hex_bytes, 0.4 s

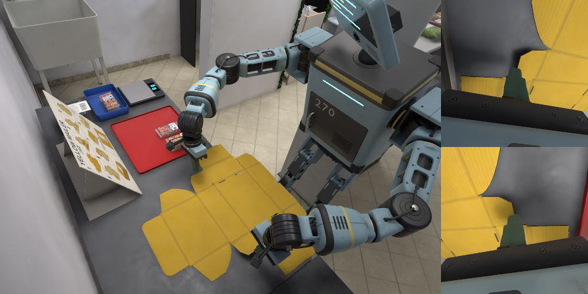R -25 823 670, 12 98 -17, -57 21 80, 0. L 191 819 352, -13 98 17, -55 -22 80, 0. Base. Camera 1734, 6 72 69, 100 -9 0

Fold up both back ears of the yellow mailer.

80384F9918B880380FFF87F97B499374D7F17FEFFF800800800
